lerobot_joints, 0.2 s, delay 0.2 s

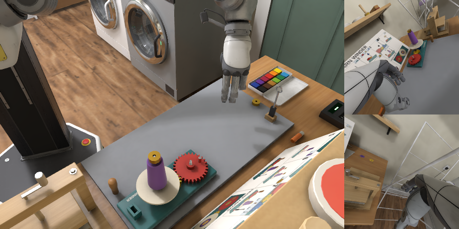R joints 100 43 -64 103 -108 94 -100, 562 7 291, 0 0 -100, 100 0 0, 104, tips 9 -10 133, 25 112 135, 7 113 135, -11 113 131. L joints 30 120 -59 93 154 -39 -58, 424 697 140, 1 0 -100, -94 33 -1, 43, tips 14 -21 134, 26 -80 136, 7 -80 135, -11 -43 71. Torso joints 592. Camera 961 406 651, -68 17 -71, 27 96 -3
{"right_j1.pos": 100.3, "right_j2.pos": 42.8, "right_j3.pos": -64.1, "right_j4.pos": 103.2, "right_j5.pos": -107.6, "right_j6.pos": 94.3, "right_j7.pos": -100.2, "right_grip.pos": 100, "right_thumb_x.pos": 8.8, "right_thumb_y.pos": -10.0, "right_thumb_z.pos": 133.1, "right_index_x.pos": 24.9, "right_index_y.pos": 112.2, "right_index_z.pos": 134.9, "right_middle_x.pos": 6.5, "right_middle_y.pos": 112.7, "right_middle_z.pos": 135.3, "right_ring_x.pos": -11.4, "right_ring_y.pos": 113.1, "right_ring_z.pos": 131.4, "left_j1.pos": 30.0, "left_j2.pos": 120.0, "left_j3.pos": -58.6, "left_j4.pos": 93.4, "left_j5.pos": 154.0, "left_j6.pos": -39.0, "left_j7.pos": -58.1, "left_grip.pos": 41, "left_thumb_x.pos": 13.8, "left_thumb_y.pos": -21.1, "left_thumb_z.pos": 133.7, "left_index_x.pos": 25.9, "left_index_y.pos": -80.1, "left_index_z.pos": 135.7, "left_middle_x.pos": 6.6, "left_middle_y.pos": -80.2, "left_middle_z.pos": 135.4, "left_ring_x.pos": -10.7, "left_ring_y.pos": -43.3, "left_ring_z.pos": 71.3, "t1.pos": 591.9}

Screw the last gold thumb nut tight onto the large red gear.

{"right_j1.pos": 100.3, "right_j2.pos": 42.8, "right_j3.pos": -64.2, "right_j4.pos": 103.1, "right_j5.pos": -107.5, "right_j6.pos": 94.3, "right_j7.pos": -100.2, "right_grip.pos": 100, "right_thumb_x.pos": 8.8, "right_thumb_y.pos": -9.9, "right_thumb_z.pos": 133.1, "right_index_x.pos": 24.9, "right_index_y.pos": 112.2, "right_index_z.pos": 134.9, "right_middle_x.pos": 6.5, "right_middle_y.pos": 112.7, "right_middle_z.pos": 135.4, "right_ring_x.pos": -11.4, "right_ring_y.pos": 113.0, "right_ring_z.pos": 131.4, "left_j1.pos": 30.9, "left_j2.pos": 111.7, "left_j3.pos": -66.3, "left_j4.pos": 72.3, "left_j5.pos": 162.3, "left_j6.pos": -49.5, "left_j7.pos": -75.0, "left_grip.pos": 41, "left_thumb_x.pos": 13.4, "left_thumb_y.pos": -21.2, "left_thumb_z.pos": 133.7, "left_index_x.pos": 25.9, "left_index_y.pos": -80.3, "left_index_z.pos": 135.7, "left_middle_x.pos": 5.9, "left_middle_y.pos": -80.4, "left_middle_z.pos": 135.2, "left_ring_x.pos": -10.7, "left_ring_y.pos": -43.4, "left_ring_z.pos": 71.0, "t1.pos": 591.8}
